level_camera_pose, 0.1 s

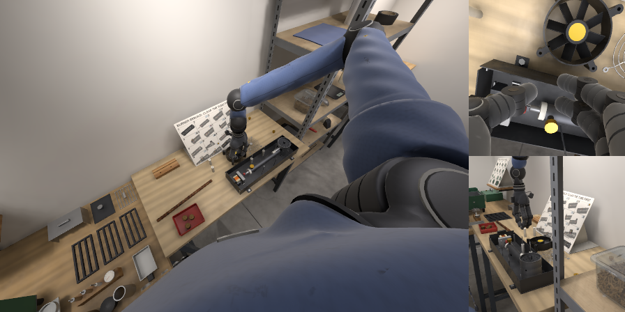R 23 749 533, 2 100 1, 64 -2 77, 22, tips 0 -23 176, 15 22 178, -15 21 178. Base. Head -24 55. Camera 1724, 0 82 57, 100 0 0
R506687383502600501564498577022t500500500i500500500m500500500 B500500500 E500500

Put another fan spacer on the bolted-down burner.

R492687380504600499561498579022i500501500
